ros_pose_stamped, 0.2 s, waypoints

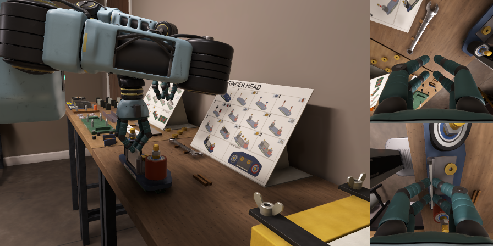R 299 2 96, 1 -1 -100, 100 -3 1, 0, tips 19 -7 130, 19 7 131, -19 8 130, -19 -6 130. L 483 199 207, 0 0 -100, -84 -55 0, 7, tips 19 12 131, 19 -11 131, -19 -11 131, -19 11 131. Base. Camera 62 -745 334, 46 86 -21, 88 -47 3
right_pose: {position: {x: 0.2989, y: 0.0016, z: 0.0957}, orientation: {x: 0.719, y: 0.695, z: 0.000, w: 0.004}}
right_gripper: {position: 0.0000}
right_thumb: {thumb_x: 0.0187, thumb_y: -0.0072, thumb_z: 0.1304}
right_index: {index_x: 0.0186, index_y: 0.0071, index_z: 0.1312}
right_middle: {middle_x: -0.0186, middle_y: 0.0079, middle_z: 0.1300}
right_ring: {ring_x: -0.0186, ring_y: -0.0065, ring_z: 0.1302}
left_pose: {position: {x: 0.4831, y: 0.1991, z: 0.2074}, orientation: {x: -0.879, y: 0.477, z: 0.001, w: 0.002}}
left_gripper: {position: 0.0066}
left_thumb: {thumb_x: 0.0187, thumb_y: 0.0116, thumb_z: 0.1315}
left_index: {index_x: 0.0186, index_y: -0.0113, index_z: 0.1307}
left_middle: {middle_x: -0.0186, middle_y: -0.0115, middle_z: 0.1314}
left_ring: {ring_x: -0.0186, ring_y: 0.0112, ring_z: 0.1312}
base: {forward: 0.0000, left: 0.0000, turn_left: 0.000}

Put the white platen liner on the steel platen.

right_pose: {position: {x: 0.2993, y: 0.0012, z: 0.0954}, orientation: {x: 0.718, y: 0.696, z: 0.001, w: 0.004}}
right_thumb: {thumb_x: 0.0187, thumb_y: -0.0078, thumb_z: 0.1305}
right_index: {index_x: 0.0186, index_y: 0.0087, index_z: 0.1313}
right_middle: {middle_x: -0.0186, middle_y: 0.0094, middle_z: 0.1301}
right_ring: {ring_x: -0.0186, ring_y: -0.0076, ring_z: 0.1308}
left_pose: {position: {x: 0.4833, y: 0.1988, z: 0.2074}, orientation: {x: -0.879, y: 0.477, z: 0.001, w: 0.002}}
left_thumb: {thumb_x: 0.0187, thumb_y: 0.0118, thumb_z: 0.1314}
left_index: {index_x: 0.0186, index_y: -0.0113, index_z: 0.1308}
left_middle: {middle_x: -0.0186, middle_y: -0.0114, middle_z: 0.1314}
left_ring: {ring_x: -0.0186, ring_y: 0.0116, ring_z: 0.1314}
